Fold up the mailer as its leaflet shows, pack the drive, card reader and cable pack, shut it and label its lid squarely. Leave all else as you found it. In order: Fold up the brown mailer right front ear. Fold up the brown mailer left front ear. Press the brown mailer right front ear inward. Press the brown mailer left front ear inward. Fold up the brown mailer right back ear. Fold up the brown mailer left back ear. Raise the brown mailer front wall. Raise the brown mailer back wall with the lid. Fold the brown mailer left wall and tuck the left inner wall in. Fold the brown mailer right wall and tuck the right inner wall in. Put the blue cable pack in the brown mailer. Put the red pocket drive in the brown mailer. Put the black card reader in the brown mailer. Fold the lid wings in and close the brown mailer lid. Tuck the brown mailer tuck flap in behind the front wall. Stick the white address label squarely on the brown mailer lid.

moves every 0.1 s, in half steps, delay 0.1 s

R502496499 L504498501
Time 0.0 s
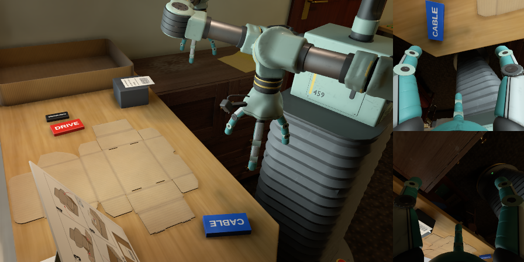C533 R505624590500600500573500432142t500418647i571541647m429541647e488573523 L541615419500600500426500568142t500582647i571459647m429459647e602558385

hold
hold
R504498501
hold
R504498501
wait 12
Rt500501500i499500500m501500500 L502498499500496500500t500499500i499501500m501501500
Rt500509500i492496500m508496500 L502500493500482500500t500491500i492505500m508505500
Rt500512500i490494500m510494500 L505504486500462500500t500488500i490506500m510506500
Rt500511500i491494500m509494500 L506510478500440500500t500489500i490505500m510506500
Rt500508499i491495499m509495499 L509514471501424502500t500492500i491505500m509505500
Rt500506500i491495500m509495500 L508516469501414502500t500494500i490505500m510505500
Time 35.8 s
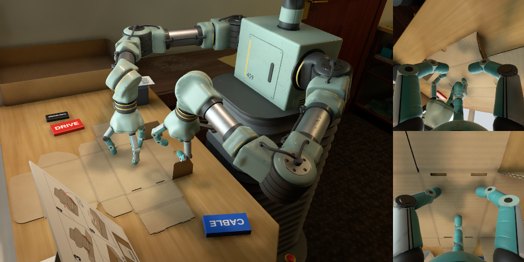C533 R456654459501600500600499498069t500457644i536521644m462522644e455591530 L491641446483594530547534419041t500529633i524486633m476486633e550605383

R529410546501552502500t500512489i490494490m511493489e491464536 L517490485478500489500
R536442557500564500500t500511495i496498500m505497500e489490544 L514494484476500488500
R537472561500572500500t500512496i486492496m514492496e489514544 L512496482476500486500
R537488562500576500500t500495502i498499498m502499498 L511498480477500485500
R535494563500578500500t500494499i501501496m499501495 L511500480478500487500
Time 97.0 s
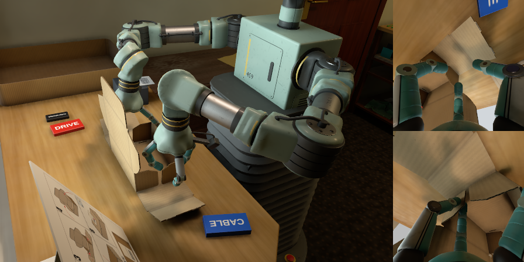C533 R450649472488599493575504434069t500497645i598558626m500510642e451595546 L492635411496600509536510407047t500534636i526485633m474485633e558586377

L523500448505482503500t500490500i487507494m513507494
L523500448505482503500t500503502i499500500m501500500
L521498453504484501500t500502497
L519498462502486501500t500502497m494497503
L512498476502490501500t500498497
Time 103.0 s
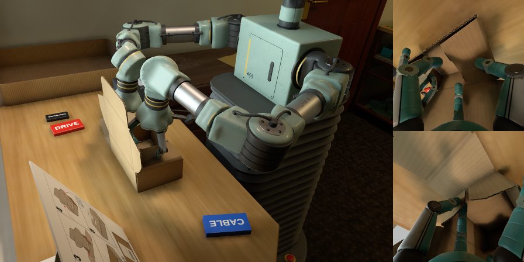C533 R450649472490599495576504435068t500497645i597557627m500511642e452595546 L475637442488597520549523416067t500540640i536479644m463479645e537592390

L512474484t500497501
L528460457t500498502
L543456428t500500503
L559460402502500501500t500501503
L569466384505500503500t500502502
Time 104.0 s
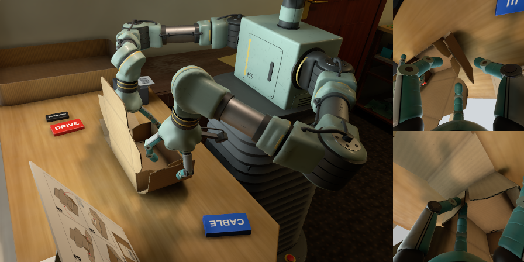C533 R450649472490599495576504435068t500497645i597557627m500511642e451595546 L494627408482594531547535419068t500542644i536479644m463479645e570590373

L520558468527500516500
L498558507526500514500
L482544534524500514500
L471518553522500513500
L464500568522500513500
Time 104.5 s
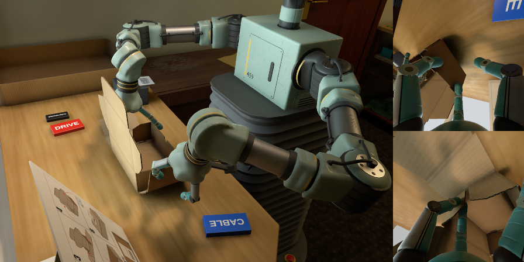C533 R451649472490599495576504435068t500497645i597557627m500511642e451595546 L494636408473584547542554427068t500542644i536479644m464479645e578601372

L459490579520500513500
L455488587518500512500
L453490587512500507500
L454496585m500499499
L461500572
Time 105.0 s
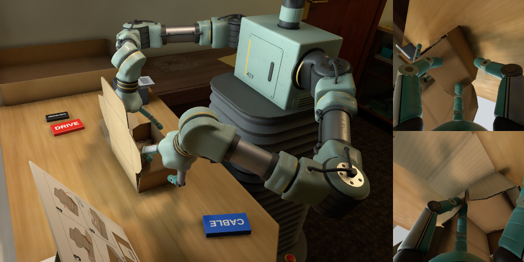C533 R450649472490599495576504435068t500497645i597557627m500511642e451595546 L484634425468577555539564433068t500542644i536479644m464480644e570606375

L468506560498500499500
L480516543488500495500
L487524528480500489500
L493530519469500484500
L494530516459500478500m500499501
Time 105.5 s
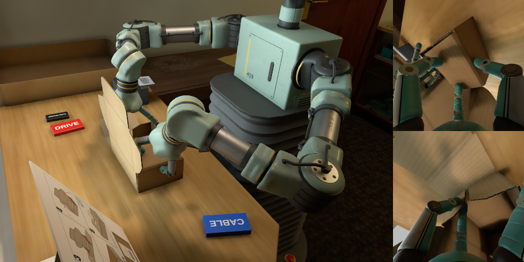C533 R450649472490599495576504435068t500497645i597557627m500511642e451595546 L480638432472583549541556428068t500542644i536479644m464479644e560605378

L494530516451500472500
L494530516444500469500m500500501
L493530514442500468500m500501500
L495528512444500469500
L498520507459500478500
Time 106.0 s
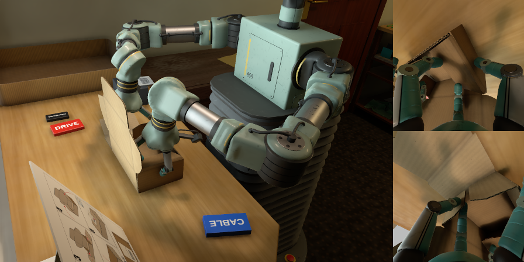C533 R450649472490599495576504435068t500497645i597557627m500511642e452595545 L479645434491598517549519415068t500542644i536479644m463479644e543594386

Li501501501
hold
L502500499496500499500
hold
hold
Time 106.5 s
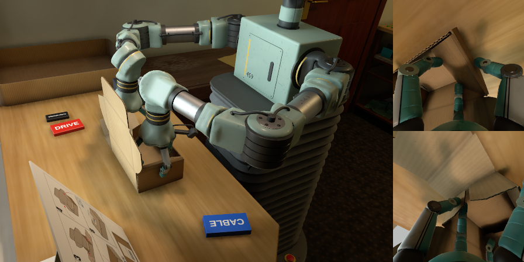C533 R450649472490599495576504435068t500497645i597557627m500511642e451595546 L479646434497600506550507413068t500542644i537479645m464479644e538590389

hold
L501520498498500501500t500497497i497502495m504502495
L500542494496500499500t500495494i496502494m504503494
L501550489495500497500t500495495i495502494m504502494
L503544489495500497500t500501502i495503494m504502494
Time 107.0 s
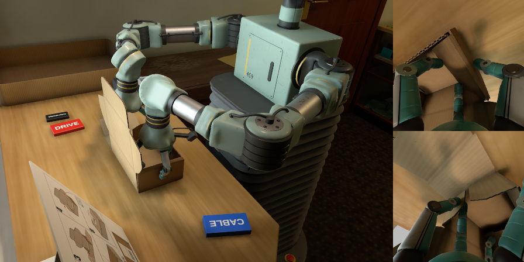C533 R450649472490599495576504435068t500497645i597557627m500511642e451595546 L479651433498600505550505413060t500538639i533480639m468482639e538593389

L507532488t500503504i495503494m504502494
R502498499500500500500 L510522489i495504495m504502495
L510512489501500502500i495504497m504503497
L508504490503500503500i496504498m504503499
L506498492505500505500i496503499m504503500
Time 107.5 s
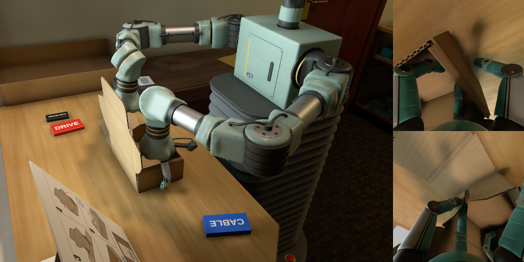C533 R450649472490599495576504435068t500498645i597557627m500511642e452595545 L480656431498600504550504413053t500541643i527484633m474485633e539595388

L505494495508500506500m504503500
L503494497510500506500i495503500m504503500
L503494497510500506500i496503500m505503500
L504494499510500506500i496503500m500500499
L504494499507500504500i495504499
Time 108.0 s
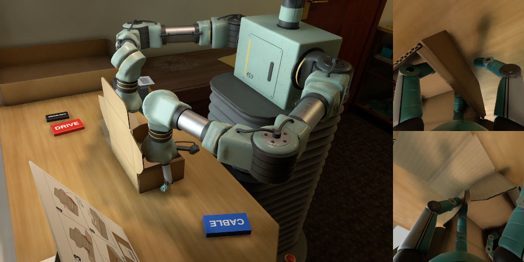C533 R450649472490599495576504435068t500498645i597557627m500511642e452595545 L481656430494599510549512414046t500541643i522486633m479487633e543597386

Li495504499
Li495504499m499500500
Li495504499
Li495504499
Li495504499
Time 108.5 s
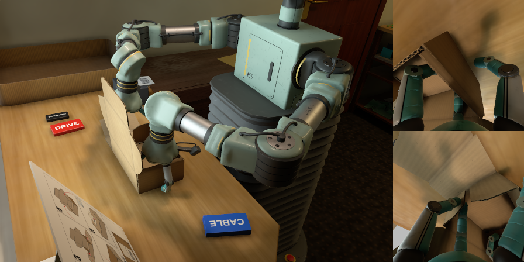C533 R450649472491599495576504435068t500498645i597558627m500511642e452595545 L481655430493599512549514414043t500541643i517488633m477487632e544598385

Li495504499
Li495504499
Li495505499
hold
Li495505499
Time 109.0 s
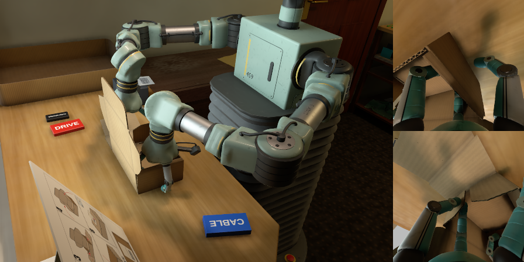C533 R450649472491599495575504435068t500498645i597558627m500511642e452595545 L481655430493599512549514414040t500541643i512491634m477487632e544598385

L499498504493500496500i495505499
L498498507488500493500i495505499
L498498507488500493500i495505499
Li495505499
Lt500492498i495505496m505503498
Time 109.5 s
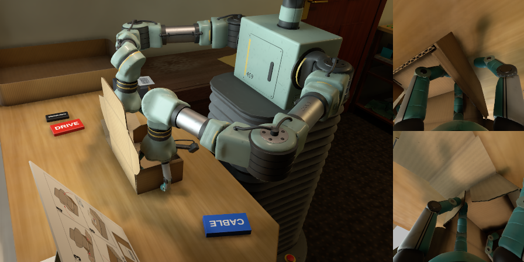C533 R450649472491599495576504435068t500498645i597558627m501511642e452595545 L480655431496600506550507414035t500541643i507494634m477487632e541596387

Lt500477488i486510486m516509491
Lt500470475i478514474m524514481
Lt500471475i476515472m525515479
Lt500477482i480515480m519511486
Rt500498500i501500500 Lt500482490m519508488
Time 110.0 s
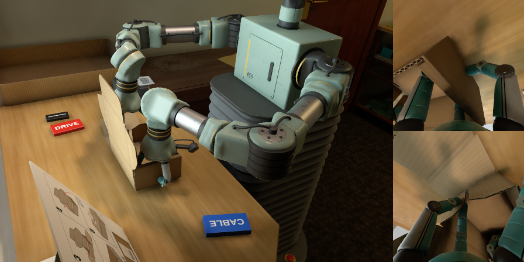C533 R450649472491599495576504435068t500497645i597556627m500511642e452595545 L481655430497600506550507413008t500522632i499500627m488496627e541596387

Rt500496499i500499500 Lt500481489i479513480m521509487
Rt500497497i499498501 Lt500479487i478513477m522509484
Rt500502495i497497503 Lt500477484m524510482
Rt500511492i499500500 Lt500476483i478513475m524510480
Rt500520488i502502498 Li478513474m525511479
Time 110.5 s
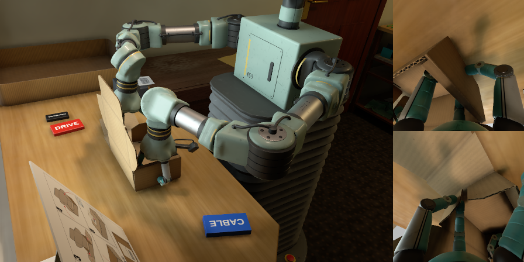C533 R450649472491599495576504435067t500488645i596554629m501503641e452595545 L480655430497600506549507413007t500521634i498500630m489496630e541596387

hold
hold
R502498501t500516490m505489494
Lt500479483i479513473m524511478
L502498499498500499500t500485488i489507485m515506487
Rm506488494 L502500499493500498500t500498496i510495498m499497498
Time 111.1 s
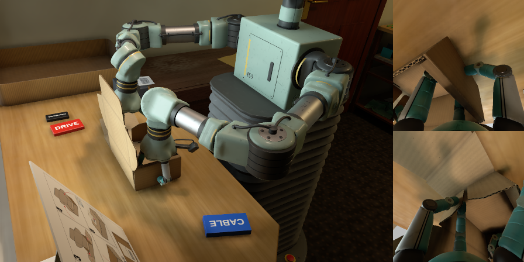C533 R450649472491599495576504435069t500493644i598557626m501507641e452595545 L480655430497600506550507413006t500520633i498500631m489496630e541596387

Rt500515490i498499501 L504502499490500494500t500507500i523488502m488491502
Ri497499503 L504500499488500495500t500509501i524487503m487491503
L502484499t500510502i521489503
Ri502501498 L502468499495500497500t500504500i515494501
L502446499t500500499i510496500m497498501
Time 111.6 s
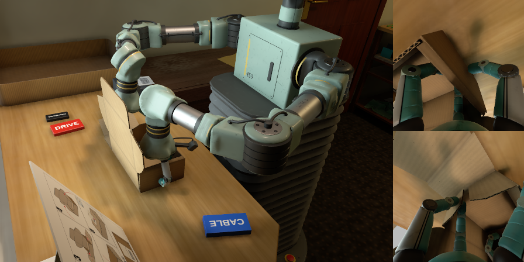C533 R450649472491599495576504435069t500493644i598557626m501507641e452595545 L481654430499600500550501413040t500529634i524485632m478487632e538593389

Ri500499500 L502432499m498499501
Ri499498501 L502422501i503500500m498499501
Ri499498501 L506426498i500502500m499500500
L512444484507500504500i499503500
L518468473512500507500t500496498i495502498m504503498
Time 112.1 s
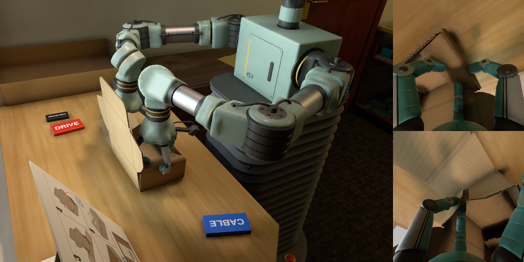C533 R450649472491599495576504435066t500493644i596554629m501507641e452595545 L481641429499600501550501413044t500528633i529484632m476486633e539585388

L518494474t500493497i490504496m508505496
L512512484507500504500t500490496i486506494m513507493
L505520495i489506495
L502522501t500506503i503499504m494496504
L501520502m489494506
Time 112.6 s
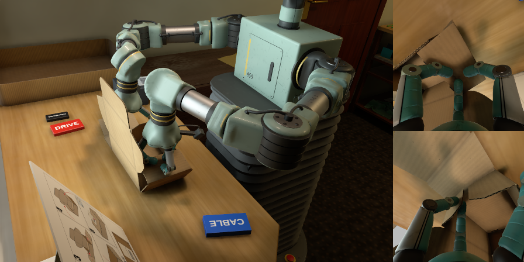C533 R450649472491599495576504435066t500493644i595554629m501507641e452595545 L483643426496600506550507413026t500522631i519489629m484490629e544587385

L502518501t500508503i508496505
L502518501i505497503
L502522501i505497503m494497503
L502524501i506497504m493497504
L502526501t500503502i507497505m493497504
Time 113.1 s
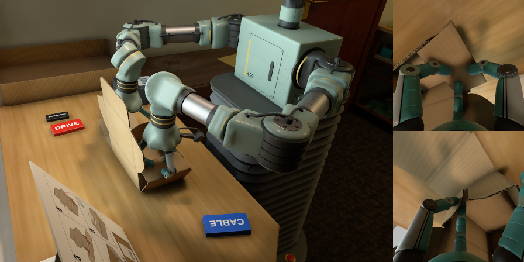C533 R450649472491599495576504435066t500493644i595554629m501507641e452595545 L483644426495600506549508413033t500526631i520487630m480487630e544589384

Lm492497505
Lt500503503i508497506m491496505
L504520499t500504504i509496507m490496506
L504516499i510496507
Lm489496506
Lt500505504i511496507m489496506
Li512496507m489496507
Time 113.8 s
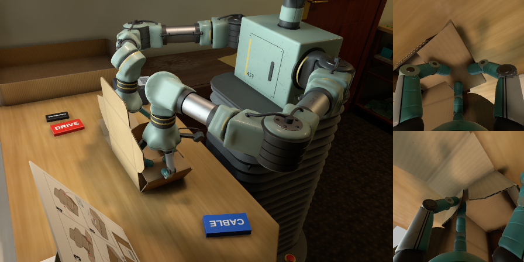C533 R451649472491599495576504435066t500493644i595554629m501507641e452595545 L483643426496600506550508413035t500526632i521487631m478487631e544588384

Lm489496507
Li512495507
Li512495507m489496506
L504518501t500509503i516493506m485493505
L504508501t500515508i527486513m474487513
L504494501t500527515i534482516m467483516
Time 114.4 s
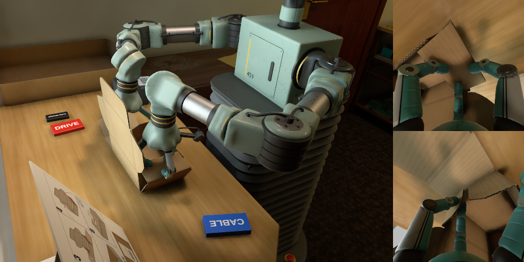C533 R451649472491599495576504435066t500493644i595554629m501507641e452595545 L483642426495600506549508413046t500532635i526485634m473484634e545588384

L505472503t500525513
L505460503t500511507
L507452496502506501500t500496501m488494502
L511442487509512512500i500500501m497499500
L521452470519524524500t500493498i487507499m503502500
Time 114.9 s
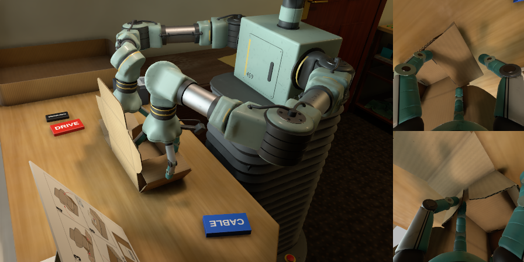C533 R450649472491599495576503435066t500493644i595554629m501507641e452595545 L483633425493599510546512412099t500548648i554470649m445470649e546583383

L529472455530534533500i484508498m511505499
L535492443535540538500m514506498
L536502441538542542500i494503499m512505498
L536506441538544542500m507503499
L535508443538542542500
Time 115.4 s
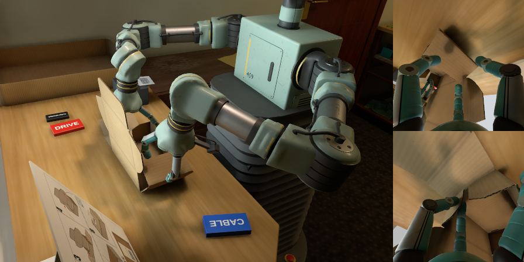C533 R450649472491599495576504435066t500493644i595554629m501507641e452595545 L489632416476591534518539410076t500545646i540477647m459476647e568593374

L531506446535538538500i499500500
L526506456530532533500
L517502471519520524500
hold
L503498497503504505500
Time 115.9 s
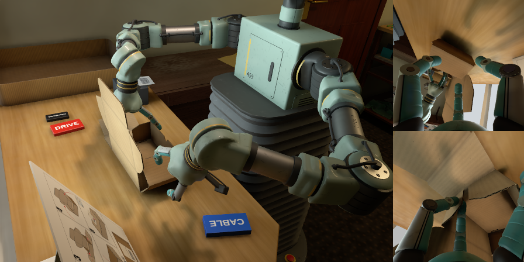C533 R451649472491599495576504435066t500493644i595553629m501507641e452595545 L493633408468577555491555417075t500545646i539477647m461477647e581600371

hold
hold
hold
Lt500489500i489507500m492496500
Li491505504
Li480511495
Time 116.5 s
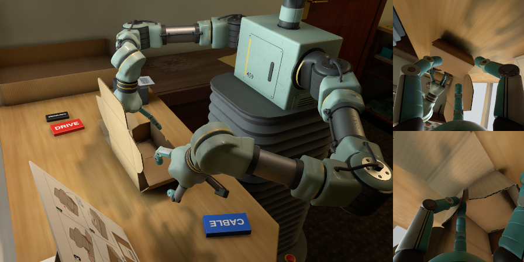C533 R450649472491599495576504435066t500493644i595554629m501507641e452595545 L493633408468576556490556418068t500537647i533481648m456475647e582600371

Li480511493
Li480511492
Li482511490
Li483510488
Li484510487
